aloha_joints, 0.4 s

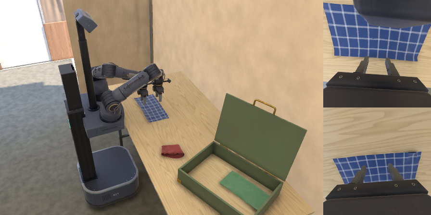R joints -4 58 29 89 -52 60 -120, 486 -15 82, 0 0 -100, -3 -100 0, 64. L joints -84 81 -71 112 -112 -62 161, 359 -10 82, 0 0 -100, -3 -100 0, 49. Torso joints 517. Base. Camera -261 -1793 1387, 32 74 -59, 92 -40 0
[-1.465, 1.410, -1.248, 1.950, -1.961, -1.084, 2.806, 0.44, -0.077, 1.008, 0.499, 1.549, -0.900, 1.040, -2.089, 0.58, 0.517, 0.000, 0.000, 0.000]

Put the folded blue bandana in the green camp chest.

[-1.414, 1.472, -1.175, 1.931, -1.882, -1.021, 2.795, 0.44, -0.075, 1.077, 0.463, 1.547, -0.952, 0.971, -2.085, 0.58, 0.517, 0.000, 0.000, 0.000]
